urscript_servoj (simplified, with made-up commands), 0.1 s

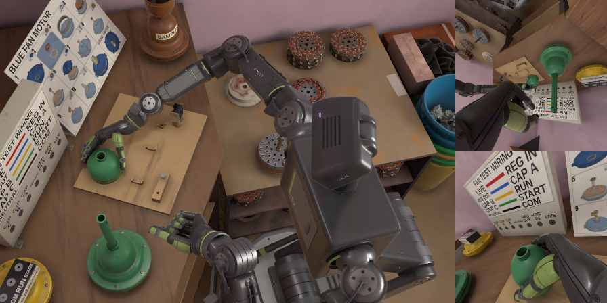R joints 45 75 -65 89 144 -10 2, 560 -363 54, 37 78 -50, 91 -42 1, 96, tips 15 -12 123, 21 106 124, 4 104 124, -13 105 120, -28 100 104. L joints 79 29 -42 125 73 -84 -107, 445 3 345, 85 -52 -5, 32 43 85, 3, tips 15 -34 124, 16 -60 126, 6 -44 74, -10 -40 66, -21 -39 60. Torso joints 322. Base. Camera 431 459 1433, -15 -48 -86, -97 25 3
right: servoj([0.7817, 1.3145, -1.1298, 1.5607, 2.5153, -0.1822, 0.0317])
right: rq_move(0)
right: set_thumb([0.015, -0.012, 0.123])
right: set_index([0.021, 0.106, 0.124])
right: set_middle([0.004, 0.104, 0.124])
right: set_ring([-0.013, 0.105, 0.120])
right: set_little([-0.028, 0.100, 0.104])
left: servoj([1.3842, 0.5114, -0.7404, 2.1899, 1.2712, -1.4618, -1.8721])
left: rq_move(248)
left: set_thumb([0.015, -0.034, 0.124])
left: set_index([0.016, -0.060, 0.126])
left: set_middle([0.006, -0.044, 0.074])
left: set_ring([-0.010, -0.040, 0.066])
left: set_little([-0.021, -0.039, 0.060])
set_torso([0.322])
set_base([0.000, 0.000, 0.0000])

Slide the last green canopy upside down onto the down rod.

right: rq_move(20)
right: set_thumb([0.015, -0.006, 0.125])
right: set_index([0.021, 0.097, 0.125])
right: set_middle([0.004, 0.096, 0.125])
right: set_ring([-0.013, 0.097, 0.121])
right: set_little([-0.027, 0.094, 0.107])
left: rq_move(247)
left: set_index([0.015, -0.060, 0.126])
left: set_little([-0.021, -0.039, 0.059])
set_base([0.000, 0.000, -0.0003])
